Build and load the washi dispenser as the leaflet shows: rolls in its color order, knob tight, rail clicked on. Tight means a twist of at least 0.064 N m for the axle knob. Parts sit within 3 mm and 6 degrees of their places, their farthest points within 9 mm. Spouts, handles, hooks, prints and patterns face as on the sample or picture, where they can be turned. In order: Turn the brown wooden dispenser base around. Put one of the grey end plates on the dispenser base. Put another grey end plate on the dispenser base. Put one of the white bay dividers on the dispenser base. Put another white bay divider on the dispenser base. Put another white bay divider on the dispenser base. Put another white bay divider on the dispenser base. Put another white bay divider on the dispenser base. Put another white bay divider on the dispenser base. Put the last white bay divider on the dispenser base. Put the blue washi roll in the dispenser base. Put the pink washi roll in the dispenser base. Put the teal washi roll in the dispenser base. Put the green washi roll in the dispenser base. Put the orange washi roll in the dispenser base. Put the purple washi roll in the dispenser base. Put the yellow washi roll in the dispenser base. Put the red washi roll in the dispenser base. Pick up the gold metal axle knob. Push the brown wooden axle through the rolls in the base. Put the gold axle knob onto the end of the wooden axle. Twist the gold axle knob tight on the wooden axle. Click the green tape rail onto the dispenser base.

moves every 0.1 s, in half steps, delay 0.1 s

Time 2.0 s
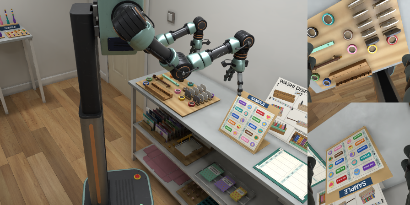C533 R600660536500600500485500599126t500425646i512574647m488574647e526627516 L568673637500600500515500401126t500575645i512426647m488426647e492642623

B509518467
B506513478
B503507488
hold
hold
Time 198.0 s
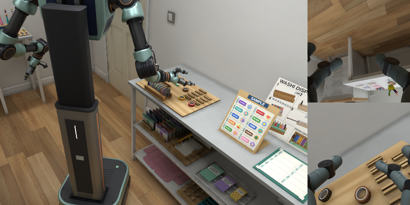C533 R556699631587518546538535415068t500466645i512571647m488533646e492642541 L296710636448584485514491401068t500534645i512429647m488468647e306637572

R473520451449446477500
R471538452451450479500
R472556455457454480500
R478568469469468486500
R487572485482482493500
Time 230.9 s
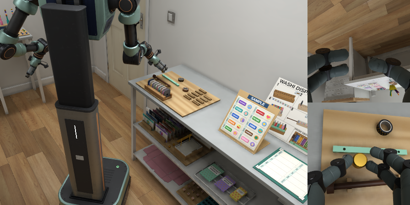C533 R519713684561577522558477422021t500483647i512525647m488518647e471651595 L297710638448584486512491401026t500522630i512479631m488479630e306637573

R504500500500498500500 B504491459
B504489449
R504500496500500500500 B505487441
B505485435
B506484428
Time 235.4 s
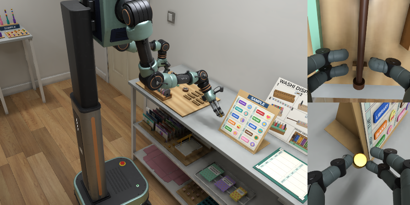C533 R596714555557577469480477405021t500483647i512525647m488518647e497651532 L515723675500600500421499439026t500522630i512479631m488479630e448646635

hold
hold
hold
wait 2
L496498500
hold
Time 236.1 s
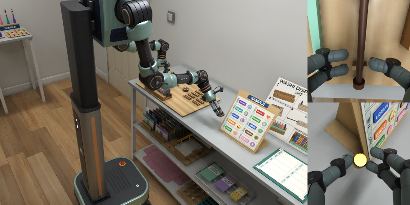C533 R596714555557577469480477405021t500483647i512525647m488518647e497651532 L514723675500600500421500439026t500522630i512479631m488479630e447646635

hold
hold
R485496511506502508500 L498514500t500495500i500505500m500504501
R469496524515506517500 L496528500
R448496541524510531500 L496532500i500505500m500505500
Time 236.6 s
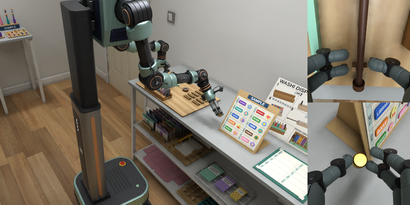C533 R594713557553580472480479404021t500483647i512525647m488518647e497651532 L514725675500600500421500439022t500520630i512481631m488480631e447646636

R435496554532512540500 L496524500t500497500i500505500m500505500
R425496564539514546500 L498512500t500497500i500505500m500505500
R418498569541514552500 Li500505500m500505500
R414500569543516554500 Lt500497500i500505500m500505500
R416500569543516554500 L498498498t500501499i500505500m500505500
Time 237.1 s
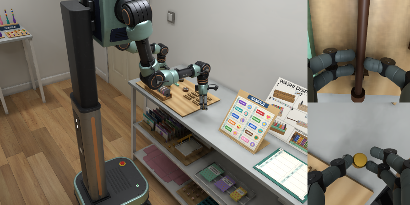C533 R574714574514599496472500404021t500483647i512525647m488518647e498650533 L514730675500600500421500439011t500515630i512488631m488487631e449645637

R418500567541514552500 Li500505500m500505500
R416502569543516554500 Lt500499499i500501499m500501499
R416504569543516554500 Lt500495498i500501499m500501499
R418504567543516552500 L496496498t500492496i500503497m500503497
R419502563539516550500 L496478500t500491496i500505497m500505497
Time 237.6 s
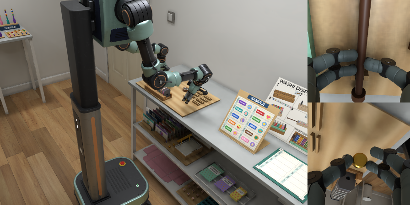C533 R551715593469589534454518413021t500483647i512525647m488518647e501650532 L514730675500600500421500439007t500515629i512490631m488490631e449646637

R425504556537514546500 L488458501
R448508541528510533500 L460442506i500507497m500506497
R467510524517506519500 L431434512
R485504511506504508500 L411434515500498500500t500493496
R492500504502502504500 L395438518
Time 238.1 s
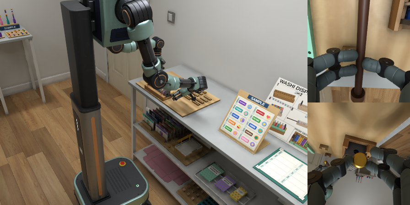C533 R536716605450565557440522423021t500483647i512525647m488518647e502650532 L504717677500600500421500439005t500513629i512491631m488491630e439649634

L387462518
L389494516
L416542511
L452576503
L478576495
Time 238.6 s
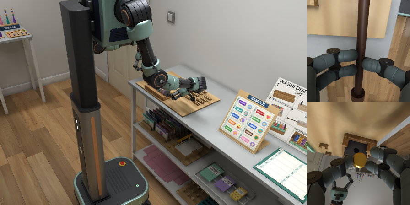C533 R535716605449564558440522423021t500483647i512525647m488518647e502649533 L478717680500600500421500438005t500513629i512491631m488491630e412651638

L496552492
L502526496
hold
hold
hold
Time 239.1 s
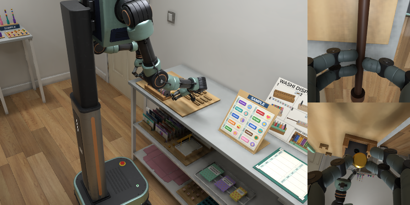C533 R536716605449564558440521423021t500483647i512525647m488518647e502649533 L477727680500600500421500438005t500513629i512491631m488491630e412652637

R498498498 L498498498
hold
hold
L500498496
hold
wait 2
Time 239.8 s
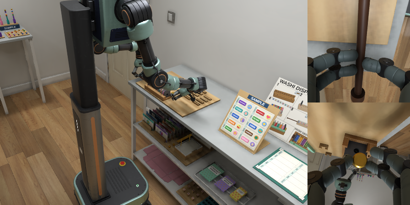C533 R536716605449564558440521423021t500483647i512525647m488518647e502650533 L477727680500600500421500438005t500513629i512491631m488491630e412652636

L500498498498498498500
L500496496496498496500
L504496492
L507498486
L509498485
L507498486i500507495
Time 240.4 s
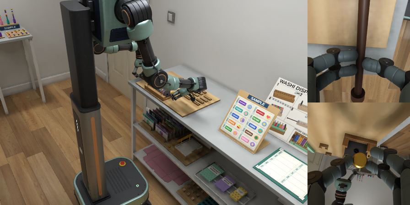C533 R536716605449564558440521423021t500483647i512525647m488518647e502650533 L478727678502600498422500438005t500513629i512491631m488491630e412652636

L505498490
L504498494
L502496494
L502496494
L504498492
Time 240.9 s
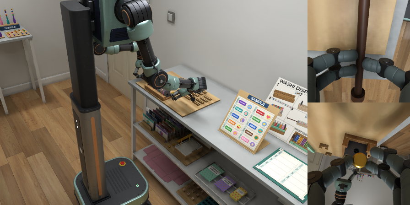C533 R536716605449564558440521423021t500483647i512525647m488518647e502650533 L480726676502600498422500438005t500513629i512491630m488491630e413652634

L505498490
L504498492
hold
hold
hold
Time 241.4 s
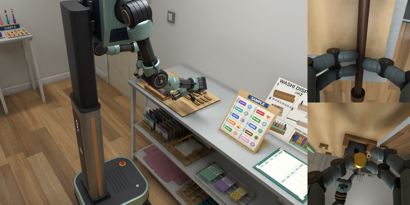C533 R536716605449564558440521423021t500483647i512525647m488518647e502650533 L481726674501600498422500438005t500513629i512491630m488491630e414653632

L505498490
L511498479
L517498475
L515498477500498500500
L515498477
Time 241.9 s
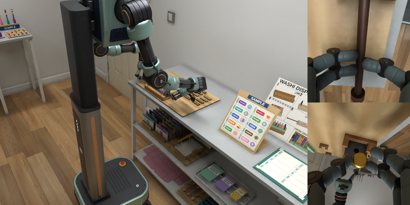C533 R536716605449564558440521423021t500483647i512525647m488518647e502650533 L484726670502600498422500438005t500513629i512491630m488491630e416653630

L515498479
L509498487
L502498496
hold
hold
